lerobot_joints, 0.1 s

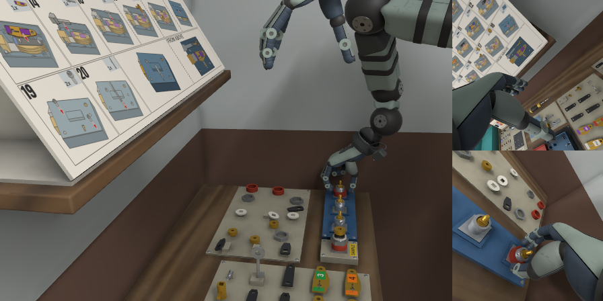R joints 107 18 -42 119 -49 42 -22, 369 -430 838, 0 0 -100, 94 -33 0, 34, tips 12 15 105, 20 62 105, 5 62 105, -9 35 51. L joints 164 1 45 99 42 -30 7, 487 20 1233, 0 0 -100, -100 0 0, 81, tips 13 10 103, 18 -89 104, 3 -89 105, -11 -90 102. Torso joints 776. Base. Camera 537 585 1320, 10 -93 -34, -99 -9 -6
{"right_j1.pos": 107.0, "right_j2.pos": 17.6, "right_j3.pos": -42.3, "right_j4.pos": 119.3, "right_j5.pos": -49.0, "right_j6.pos": 42.5, "right_j7.pos": -22.4, "right_grip.pos": 43, "right_thumb_x.pos": 12.0, "right_thumb_y.pos": 15.4, "right_thumb_z.pos": 104.8, "right_index_x.pos": 19.9, "right_index_y.pos": 62.2, "right_index_z.pos": 105.2, "right_middle_x.pos": 5.0, "right_middle_y.pos": 62.5, "right_middle_z.pos": 105.2, "right_ring_x.pos": -9.0, "right_ring_y.pos": 34.9, "right_ring_z.pos": 50.5, "left_j1.pos": 164.2, "left_j2.pos": 1.0, "left_j3.pos": 45.2, "left_j4.pos": 99.5, "left_j5.pos": 41.6, "left_j6.pos": -30.3, "left_j7.pos": 6.5, "left_grip.pos": 100, "left_thumb_x.pos": 12.6, "left_thumb_y.pos": 10.3, "left_thumb_z.pos": 103.3, "left_index_x.pos": 17.7, "left_index_y.pos": -89.0, "left_index_z.pos": 104.3, "left_middle_x.pos": 3.3, "left_middle_y.pos": -89.5, "left_middle_z.pos": 105.3, "left_ring_x.pos": -10.6, "left_ring_y.pos": -90.1, "left_ring_z.pos": 102.1, "t1.pos": 775.5, "forward.pos": 0.0, "left.pos": 0.0, "turn_left.pos": 0.0}

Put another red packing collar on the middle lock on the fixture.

{"right_j1.pos": 112.6, "right_j2.pos": 15.1, "right_j3.pos": -45.7, "right_j4.pos": 121.5, "right_j5.pos": -48.9, "right_j6.pos": 38.3, "right_j7.pos": -21.3, "right_grip.pos": 47, "right_thumb_x.pos": 13.0, "right_thumb_y.pos": 13.4, "right_thumb_z.pos": 104.7, "right_index_x.pos": 19.9, "right_index_y.pos": 65.3, "right_index_z.pos": 105.2, "right_middle_x.pos": 5.0, "right_middle_y.pos": 65.5, "right_middle_z.pos": 105.1, "right_ring_x.pos": -9.0, "right_ring_y.pos": 34.1, "right_ring_z.pos": 54.6, "left_j1.pos": 164.2, "left_j2.pos": 1.1, "left_j3.pos": 45.2, "left_j4.pos": 99.5, "left_j5.pos": 41.6, "left_j6.pos": -30.2, "left_j7.pos": 6.5, "left_grip.pos": 100, "left_thumb_x.pos": 12.6, "left_thumb_y.pos": 10.3, "left_thumb_z.pos": 103.3, "left_index_x.pos": 17.8, "left_index_y.pos": -89.0, "left_index_z.pos": 104.3, "left_middle_x.pos": 3.3, "left_middle_y.pos": -89.5, "left_middle_z.pos": 105.3, "left_ring_x.pos": -10.6, "left_ring_y.pos": -90.1, "left_ring_z.pos": 102.1, "t1.pos": 775.6, "forward.pos": 0.2, "left.pos": -0.2, "turn_left.pos": 0.0}
